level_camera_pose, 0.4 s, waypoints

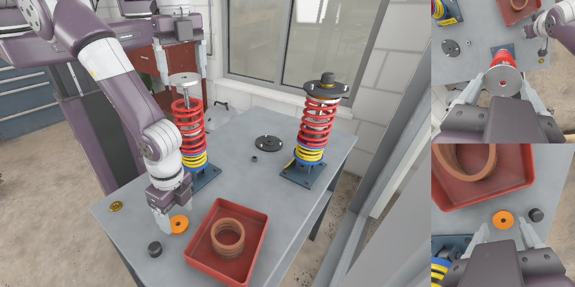R -115 437 322, -1 100 0, -54 0 -84, 66. L -81 151 499, 0 100 0, -89 0 -45, 80. Base. Camera 479, -2 57 82, 100 4 0
R471609331499600500446500416066 L480538375500600500411500455080 B500500500

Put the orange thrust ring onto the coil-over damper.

R471615331 L479541375500600500411500455070
